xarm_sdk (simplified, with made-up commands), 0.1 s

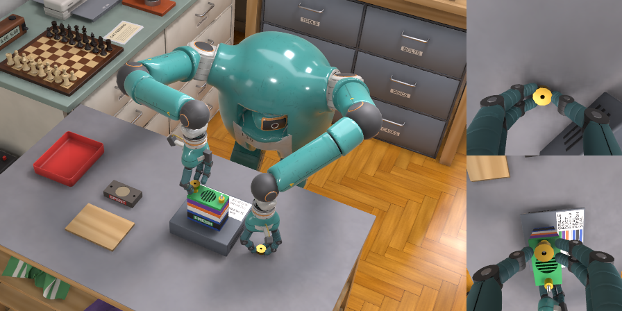R 547 -71 170, 0 0 -100, -98 19 0, 30, tips 0 -24 146, 12 23 147, -12 23 146. L 576 127 17, 0 1 -100, 44 -90 -1, 17, tips 0 17 145, 12 -18 147, -12 -17 146. Base. Camera 1637 357 1366, -70 -21 -68, -32 95 3
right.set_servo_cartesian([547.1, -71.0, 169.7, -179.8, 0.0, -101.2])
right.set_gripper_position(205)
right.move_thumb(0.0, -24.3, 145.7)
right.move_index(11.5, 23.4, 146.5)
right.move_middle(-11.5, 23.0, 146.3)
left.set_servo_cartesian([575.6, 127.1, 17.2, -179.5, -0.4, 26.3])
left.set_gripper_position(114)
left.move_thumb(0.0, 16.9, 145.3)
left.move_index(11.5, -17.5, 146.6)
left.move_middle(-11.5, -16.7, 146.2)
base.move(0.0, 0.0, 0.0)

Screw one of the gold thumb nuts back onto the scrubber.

right.set_servo_cartesian([547.0, -70.8, 168.7, -179.8, 0.0, -73.7])
right.set_gripper_position(167)
right.move_thumb(0.0, -19.3, 145.7)
right.move_index(11.5, 19.4, 146.5)
right.move_middle(-11.5, 20.0, 146.3)
left.set_servo_cartesian([575.5, 126.9, 17.4, -179.5, -0.4, 26.3])
left.set_gripper_position(14)
left.move_thumb(0.0, 2.3, 139.8)
left.move_index(11.5, -4.1, 141.7)
left.move_middle(-11.5, -5.3, 142.3)
